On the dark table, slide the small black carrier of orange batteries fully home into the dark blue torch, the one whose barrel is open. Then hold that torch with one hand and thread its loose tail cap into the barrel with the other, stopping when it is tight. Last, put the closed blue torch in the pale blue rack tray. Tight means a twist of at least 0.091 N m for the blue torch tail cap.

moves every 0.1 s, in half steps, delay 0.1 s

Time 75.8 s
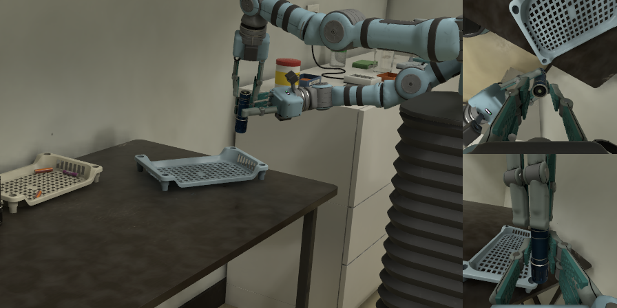C516 R516603725410509457456474586026e622582729 L516590720496596527400498493035e564544668

L501500502502432480500
L500500500
L502498499500496500500
L502498499501500502488
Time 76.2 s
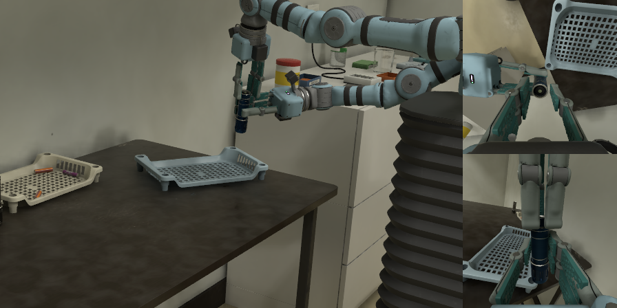C516 R516603725410509457456474586026e622582729 L516590721497596527417512446035e564542668

L500500500
hold
hold
L502500499498508501500
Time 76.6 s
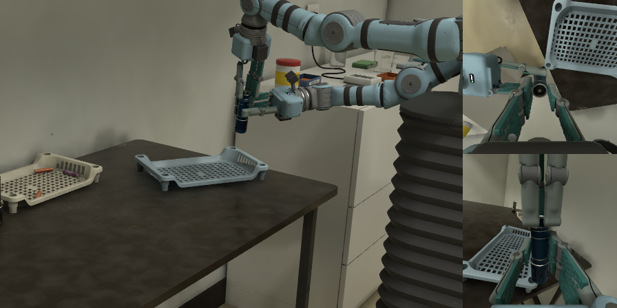C516 R516604725410509457456474586026e622582729 L516590720496596527417512446026e564544668

L502500499497544511495
L502500499497584523500
L502500499496606530500
L500500500496612530500
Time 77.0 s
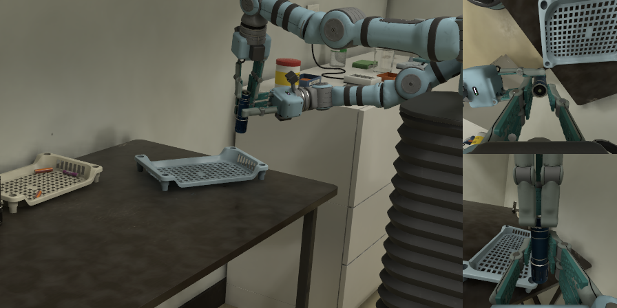C516 R516603725410509457456474586026e622582729 L516590720496596526404504472026e564543668

L500500500496608530500
L502500499496610530500
L502502499496612530500
L502500499496610530500
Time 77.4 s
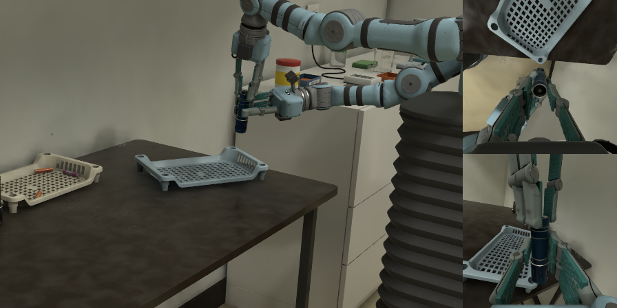C516 R516604725410509457456474586026e622582729 L516590720496596527415483549026e564544668

L502500499496610530500
L502500499495608531500
L502500499495610531500
L502500499495610531500
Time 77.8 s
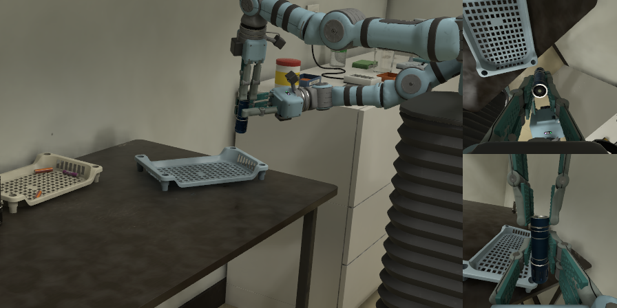C516 R516604725410509457456474586026e622582729 L516590720496596527479473594026e564544668

L502500499496610530500
L502500499496612530500
L502500499496612530500
L502500499495612531500
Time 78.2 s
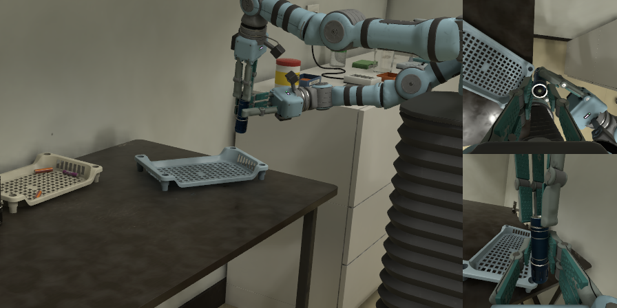C516 R516604725410509457456473586026e622582729 L516590720496596527557480580026e564544668

L502500499496610530500
L502500499496610530500
L500500500496610530500
L502500499495610531500
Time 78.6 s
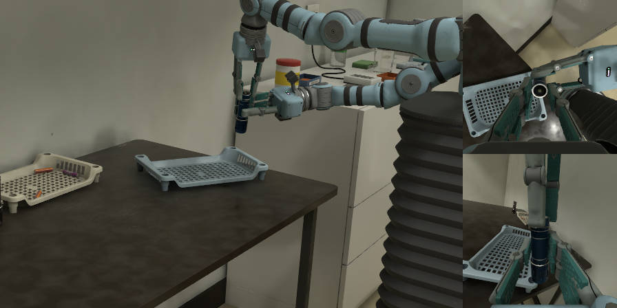C516 R516603725410510457456474586026e622582729 L516590721496596527599500514026e564544668

L502500499496612530500
L502502499496612530500
L500500500496610530500
L502500499495610531500
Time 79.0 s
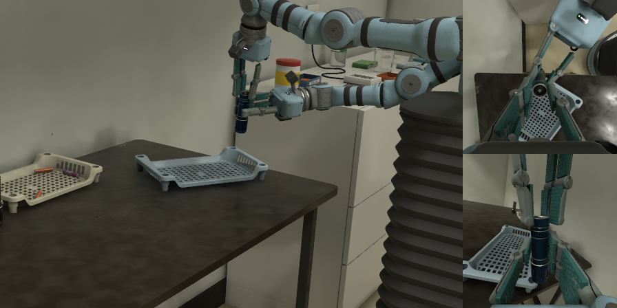C516 R516604725410509457456474586026e622582729 L516590721497596527577520440026e564543668

L502500499496610530500
L502502499496610530500
L500500500496610530500
L500500500496602530500
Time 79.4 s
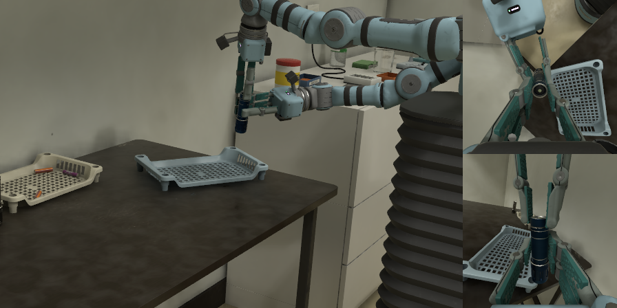C516 R516604725410509457456474586026e622582729 L516590721497596527506527404026e564543668

L500500500499568519500
L502500499500526507500
hold
hold
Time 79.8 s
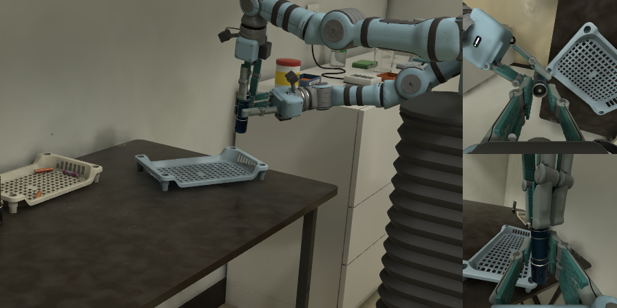C516 R516603725410509457456474586026e622582729 L516590720496596527457522412026e564544668

L500500500500500500510
L500500500500500500509
hold
hold
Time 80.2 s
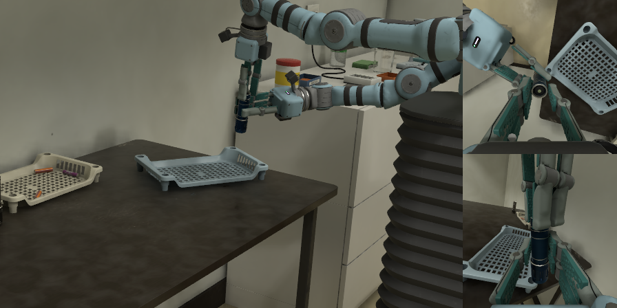C516 R516603725410509457456474586026e622582729 L516590720496596526457522412035e565544668

L500500500501494497500
L500500500502456487500
L502498499503416477500
L502498499504392470500
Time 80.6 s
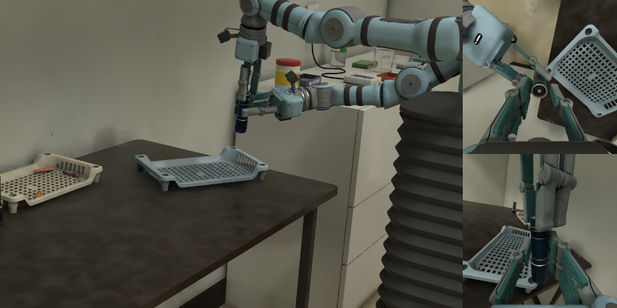C516 R516603725410509457456474586026e622582729 L516591721497596526468524408035e564542668

L502500499505390469500
L500500500504390470500
L500500500504390470500
L501498502504392470500
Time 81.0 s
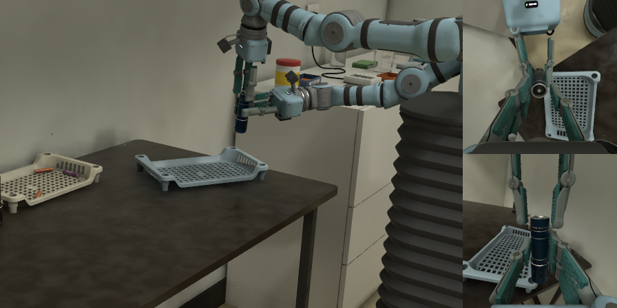C516 R516603725410509457456474586026e622582729 L516591720496596527547525415035e564544668

L502498499504390470500
L502498499505388469500
L502500499505390469500
L500500500504390467500
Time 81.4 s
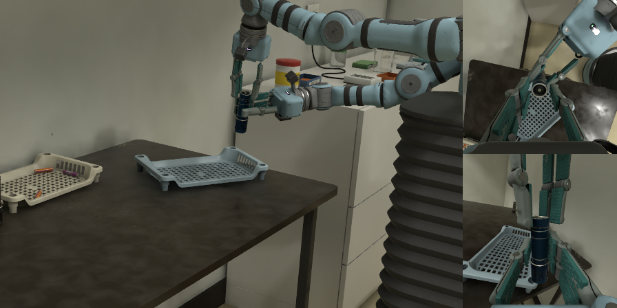C516 R516603725410509457456474586026e622582729 L516590720496596527596511475035e565544668

L500500500503392468500
L500498500504388470500
L502500499504388470500
L502500499504392470500
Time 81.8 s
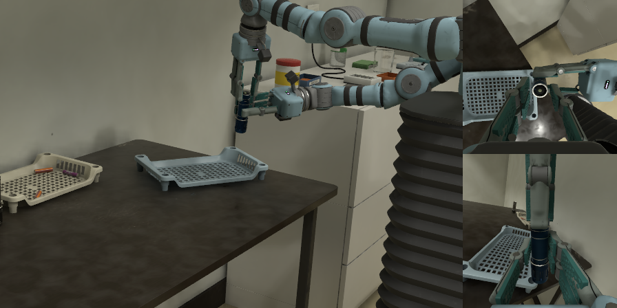C516 R516603725410509457456474586026e622582729 L516590721496596527585489551035e564543668

L500500500505390469500
L500498500505390469500
L502500499505390469500
L502500499504392470500
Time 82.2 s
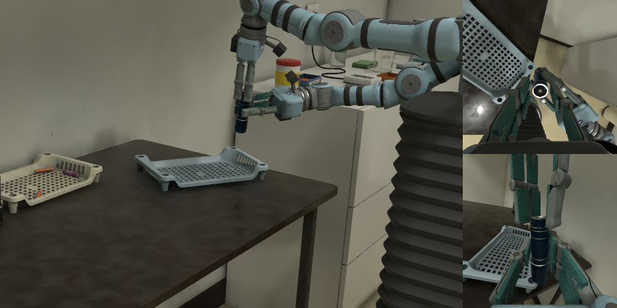C516 R516603725410509457456474586026e622582729 L516590721496596527519474595035e564544668

L500500500503388468500
L500500500503388468500
L500498500504390470500
L500498500505392472500
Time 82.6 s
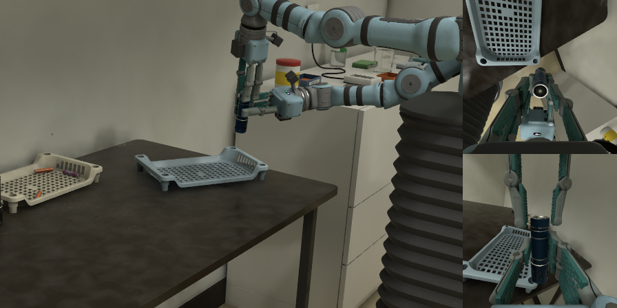C516 R516603725410509457456474586026e622582729 L516591720497596526442477578035e564542668

L500498500505392469500
L502500499505388469500
L502500499504388470500
L502500499504388470500
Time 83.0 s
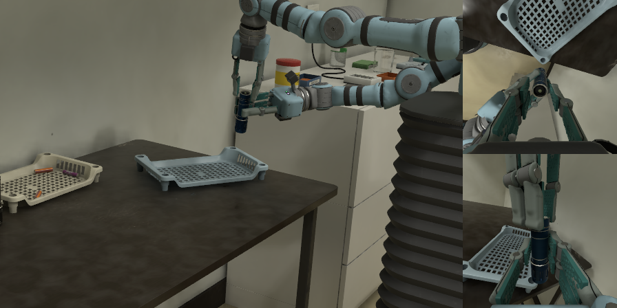C516 R516603725410509457456474586026e622582729 L516590720497596527401493513035e564543668

L501500502504396470500
L500500500503434482500
L500498500501476495500
hold
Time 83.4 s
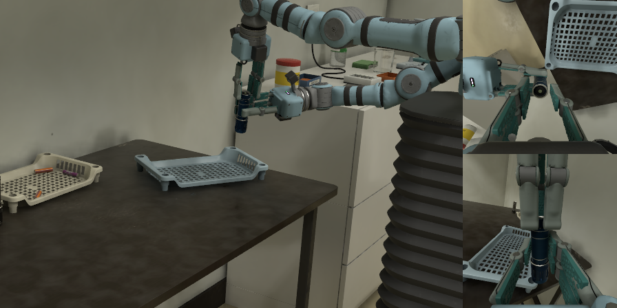C516 R516603725410509457456474586026e622582729 L516590721496596527415511448035e564543668

L500500500500500500478
hold
hold
L502498499
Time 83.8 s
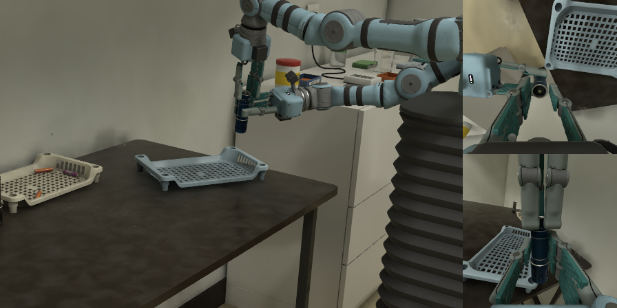C516 R516603725410509457456474586026e622582729 L516591721496596527417512446027e564544668

L502498499499508503500
L502498499498544513500
L500498500497582523500
L500500500495602528500
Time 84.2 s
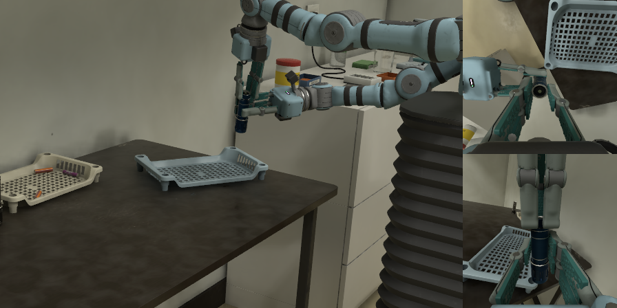C516 R516603725410509457456474586026e622582729 L516591720496596527410508457026e565545668

L500498500496608530500
L502498499496610530500
L502498499496610530500
L502498499495608528500
